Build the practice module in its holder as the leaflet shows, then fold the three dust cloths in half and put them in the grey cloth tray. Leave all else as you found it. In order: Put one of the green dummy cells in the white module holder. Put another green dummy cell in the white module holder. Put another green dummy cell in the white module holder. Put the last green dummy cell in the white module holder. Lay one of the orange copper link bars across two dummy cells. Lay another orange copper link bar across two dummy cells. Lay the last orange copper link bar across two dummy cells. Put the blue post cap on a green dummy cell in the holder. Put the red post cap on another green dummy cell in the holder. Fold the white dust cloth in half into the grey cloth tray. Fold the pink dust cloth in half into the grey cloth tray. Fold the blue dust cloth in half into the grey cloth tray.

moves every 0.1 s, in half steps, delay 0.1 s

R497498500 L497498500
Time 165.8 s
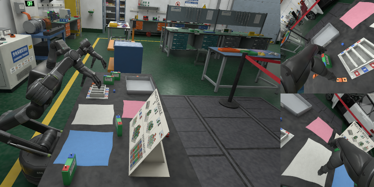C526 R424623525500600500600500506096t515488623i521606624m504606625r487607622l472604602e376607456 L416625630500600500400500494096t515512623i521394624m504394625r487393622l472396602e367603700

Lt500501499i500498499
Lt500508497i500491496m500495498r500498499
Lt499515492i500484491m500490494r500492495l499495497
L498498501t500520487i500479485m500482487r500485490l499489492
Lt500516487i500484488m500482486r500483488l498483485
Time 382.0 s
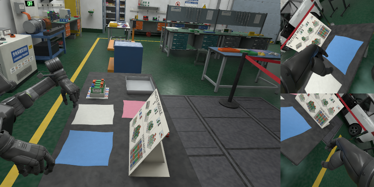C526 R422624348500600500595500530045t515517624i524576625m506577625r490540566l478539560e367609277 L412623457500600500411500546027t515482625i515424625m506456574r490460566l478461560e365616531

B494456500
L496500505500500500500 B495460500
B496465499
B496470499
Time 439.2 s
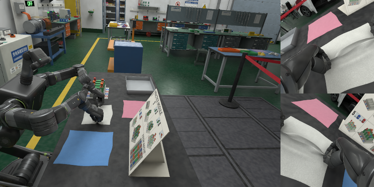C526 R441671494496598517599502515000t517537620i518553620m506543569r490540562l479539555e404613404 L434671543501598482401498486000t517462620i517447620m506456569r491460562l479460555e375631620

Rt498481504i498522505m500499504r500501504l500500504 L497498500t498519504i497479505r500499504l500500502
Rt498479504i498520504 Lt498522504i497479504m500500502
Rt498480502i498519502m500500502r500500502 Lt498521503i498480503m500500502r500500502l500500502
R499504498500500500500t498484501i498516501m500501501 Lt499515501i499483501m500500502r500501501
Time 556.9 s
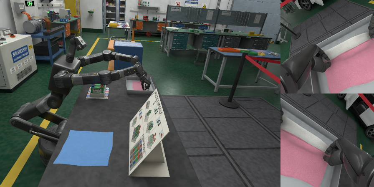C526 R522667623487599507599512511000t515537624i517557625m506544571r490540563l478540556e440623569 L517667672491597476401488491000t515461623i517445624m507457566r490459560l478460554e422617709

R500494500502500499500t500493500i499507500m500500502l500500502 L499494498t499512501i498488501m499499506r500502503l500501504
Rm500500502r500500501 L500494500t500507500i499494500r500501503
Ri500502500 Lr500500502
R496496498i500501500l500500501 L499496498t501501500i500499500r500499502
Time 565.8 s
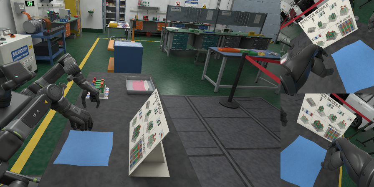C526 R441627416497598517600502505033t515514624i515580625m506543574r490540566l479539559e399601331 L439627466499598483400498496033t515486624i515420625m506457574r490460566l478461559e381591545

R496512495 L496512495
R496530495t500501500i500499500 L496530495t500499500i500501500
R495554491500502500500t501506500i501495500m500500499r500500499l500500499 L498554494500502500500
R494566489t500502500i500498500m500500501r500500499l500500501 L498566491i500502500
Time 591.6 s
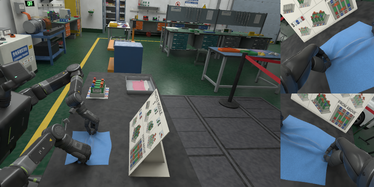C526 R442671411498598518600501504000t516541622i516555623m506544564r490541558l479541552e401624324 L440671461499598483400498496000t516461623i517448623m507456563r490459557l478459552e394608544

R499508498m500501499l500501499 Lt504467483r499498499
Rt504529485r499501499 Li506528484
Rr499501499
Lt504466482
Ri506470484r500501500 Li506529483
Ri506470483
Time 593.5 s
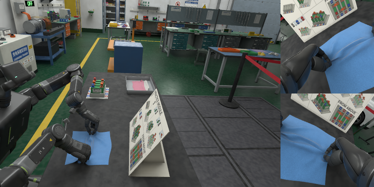C526 R442671411498598518600501504000t516541622i517555624m506545563r490543556l478542551e401624324 L440671461499598483400498496000t517462624i517449623m507455563r490457556l478458551e394608544

R498482501 L498484501
R498476501t503524489i505475488r500501499 L497476500
R498470501t501517494i503483493m500501499l500500499 L496468501i506529482
R499468498t501513496i502487495 L498468501
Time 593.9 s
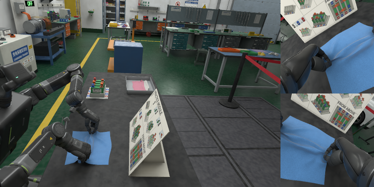C526 R442668411498598517600502504000t516541622i516555624m506545563r490543556l478542551e400623324 L440668461499599483400498496000t517462624i517449623m507455563r490457556l478458551e393607544

R500472500i502486494 L500472500
R500476500l500500501 L500478500
R498474501t501514495m500499501 L499476498e495484496
R498468501 L498468501
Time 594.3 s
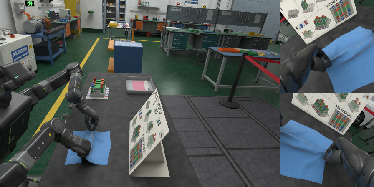C526 R442663411498598517600502504000t516541623i516555624m507546562r490544555l478542550e400621324 L440663461499599483400498496000t517462624i517449623m507455563r490457556l478458551e392605544

R498458501l501500500 L497456500
R498452501 L498450501
R500446500i503485494e495472504 L500446500
R499446498 L498448501
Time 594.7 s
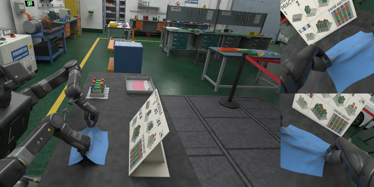C526 R442656411498598517600502504000t516541623i516556625m507545563r490544555l478542551e400617325 L440656461499599483400498496000t517462624i517449623m507455563r490457556l478458551e390601544

R500444500 L500444500
R504446502 L503446500
R510448503 L508446501
R515450503 L515450503
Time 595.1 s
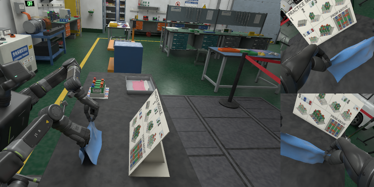C526 R442646411498598517600502504000t517541623i517556625m507545563r490544555l478542550e399612326 L440646461499599483400498496000t517462624i517449623m507455563r490457556l478458551e388598543

R521450504 L521452504e497486492
R528454506 L528454506e498486491
R533460507 L532460508499500498500e500490493
R537464509499500498500 L537464509
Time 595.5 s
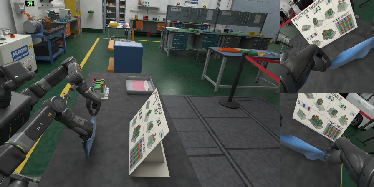C526 R446637412497598517600502504000t517541623i517556625m507545563r490544555l478542550e400609329 L444637462499599483400498496000t517462624i517449623m507455563r490457556l478458551e388595542

R540470510 L539470508
R543472510497500500500 L543472510
R545474509e515486529 L543474510499500498500
R545474509499500498500e512482529 L544474511
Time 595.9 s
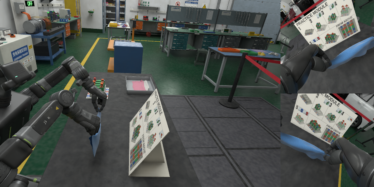C526 R454631413497599516600502504000t517541623i517556625m507545563r490544555l478542550e403606334 L452631463499598482400498496000t517462624i517449623m507455563r490457556l478458551e389594540

R545474509e512484529 L545474509
R545474509498502497500e516488533 L545472509
R545476509 L545474509
R546476510 L546474510
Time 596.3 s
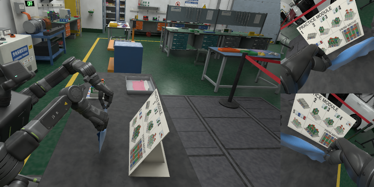C526 R463626415498599515600502504000t517541623i517556625m507545563r490544555l478542550e405603339 L461626465500598482400499496000t517462624i517449623m507455563r490457556l478458551e391594537

R546472510 L543474510499500498500
R543472510499500498500 L540474510
R540476507 L540476510e513496477
R536478508 L539478508500500497500
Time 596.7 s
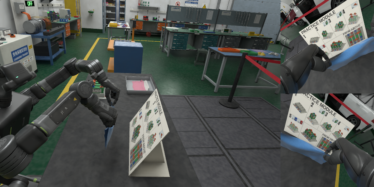C526 R472622417498599514600501503000t517541623i517556625m507545563r490544555l478542550e409602346 L469622467500598481400499496000t516462624i517449623m507455563r490457556l478458551e394595534

R532482506 L530482507
R524484505 L524484505
R516488505499500498500 L515488503
R510492503 L510490503
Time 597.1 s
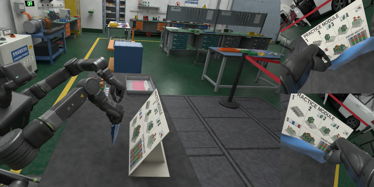C526 R479618418498599514600501503000t517541623i517556625m507545563r490544555l478542550e411601352 L476618469501598482400500496000t516462624i517449623m507455563r490457556l478458551e396594530

R506494501 L504494502
hold
L499498498
R497498500
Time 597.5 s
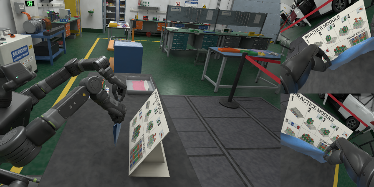C526 R481617418499599513600501503000t517541623i517556625m507545563r490544555l478542550e411600353 L478617469501598481400500496000t516462624i517449623m507455563r490457556l478458551e397594529

hold
hold
hold
hold
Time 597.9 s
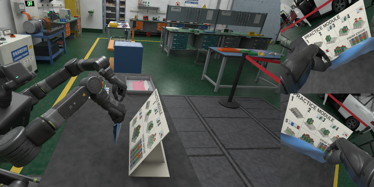C526 R481617418499599513600501503000t517541623i517556625m507545563r490544555l478542550e411600353 L478617469501598481400500496000t516462624i517449623m507455563r490457556l478458551e397594529

L496496498
hold
hold
L497498500
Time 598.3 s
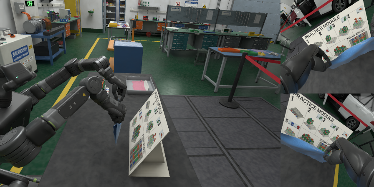C526 R481617418499599513600501503000t517541623i517556625m507545563r490544555l478542550e411600353 L478617469501598481400500496000t516462624i517449623m507455563r490457556l478458551e397594529

hold
hold
hold
hold
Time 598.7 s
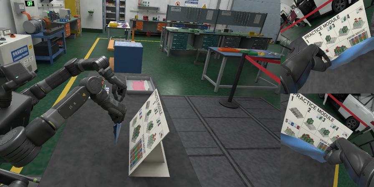C526 R481617418499599513600501503000t517541623i517556625m507545563r490544555l478542550e411600353 L478617469501598482400500496000t516462624i517449623m507455563r490457556l478458551e397594529

hold
B500503500
B501509501
B502516501
B503522501
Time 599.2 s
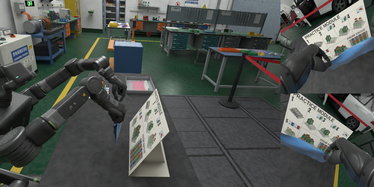C526 R481617419499599514600501503000t517541623i517556625m507545563r490544555l478542550e411600355 L478617470501598482400500496000t516462624i517449623m507455563r490457556l478458551e397594530

B504528501
B505534502
B505539502
B506544502
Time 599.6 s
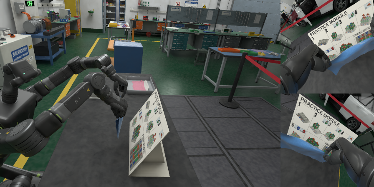C526 R482617432499599513600501504000t517541623i517556625m507545563r490544555l478542550e413600367 L479617482501598482400500496000t516462624i517449623m507455563r490457556l478458551e398594542

B507549502
B507554503
B507559503
B508562503
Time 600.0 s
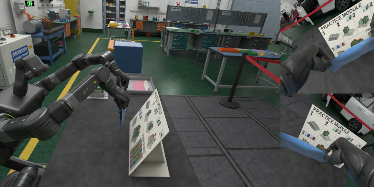C526 R484617453499599514600501504000t517541623i517556625m507545563r490544555l478542550e415600387 L480617503501598482400500495000t516462624i517449623m507455563r490457556l478458551e399594563

B509565503
B509567504
B509570504
B510574504
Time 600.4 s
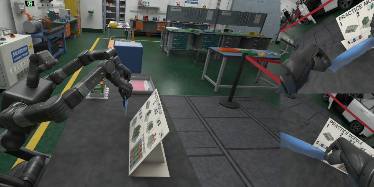C526 R486617482498599513600501505000t517541623i517556625m507545563r490544555l478542550e418600415 L482617532501598482400500494000t516462624i517449623m507455563r490457556l478458551e400594591

B510575504
B510576504
B510575504
B510575504
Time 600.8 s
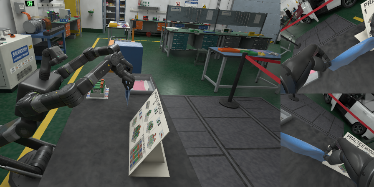C526 R488617516498599513600501507000t517541623i517556625m507545563r490544555l478542550e421600448 L484617566501598481400500493000t516462624i517449623m507455563r490457556l478458551e401594623

B510575504
B510573503
B510573503
B509570503
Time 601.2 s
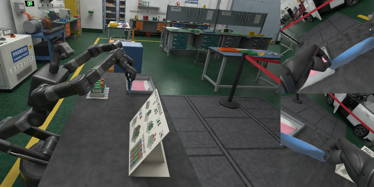C526 R490617549498599513600501508000t517541623i517556625m507545563r490544555l478542550e424600481 L485617599502598482400500492000t516462624i517449623m507455563r490457556l478458551e402594655

B508568504
B508564504
B508560503
B508557503
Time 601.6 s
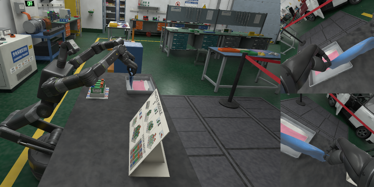C526 R491617579498599513600501509000t517541623i517556625m507545563r490544555l478542550e425600510 L486617629502598481400500491000t516462624i517449623m507455563r490457556l478458551e402594685

B507552503
L498498497500500500500 B506547502
B506542502
L498496497 B505536502
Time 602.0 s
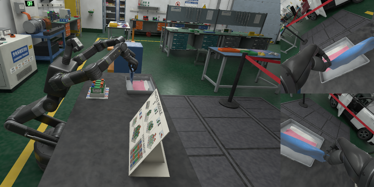C526 R492618603498599513600501509000t517541623i517556625m507545563r490544555l478542550e427600534 L487617653502598481400500490000t516462624i517449623m507455563r490457556l478458551e402594708

B504531502
B503526501
B503519501
B502513501
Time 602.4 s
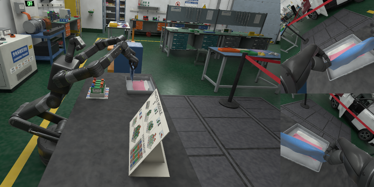C526 R493617618498599513600501510000t517541623i517556625m507545563r490544555l478542550e428600548 L487617668502598481401500490000t516462624i517449623m507455563r490457556l478458551e402594722

B501506500
hold
hold
hold
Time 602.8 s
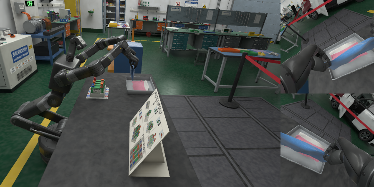C526 R493617621498599513600501510000t517541623i517556625m507545563r490544555l478542550e428600551 L487617671502598481401500490000t516462624i517449623m507455563r490457556l478458551e402594725

hold
hold
hold
hold
